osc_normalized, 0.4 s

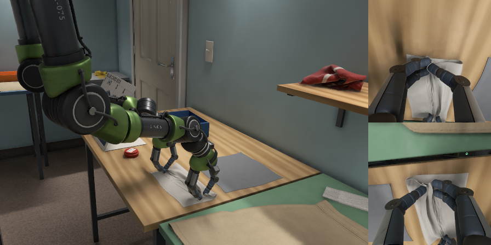R 504 -106 18, 0 1 -100, -100 1 0, 11, tips 0 -15 144, 12 13 145, -12 14 146. L 474 101 17, 0 0 -100, 100 -2 0, 0, tips 0 5 141, 12 -6 144, -12 -6 144. Base. Camera 22 -824 537, 47 82 -32, 87 -49 3

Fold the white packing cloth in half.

[-0.029, 0.000, 0.001, 0.000, 0.000, 0.000, 0.42, 0.000, -0.064, 0.004, 0.000, 0.058, 0.005, 0.000, 0.047, 0.004, -0.025, 0.000, -0.002, 0.000, 0.000, 0.000, 0.84, 0.000, 0.158, 0.073, 0.000, -0.123, 0.053, 0.000, -0.131, 0.054, 0.000, 0.000, 0.000]
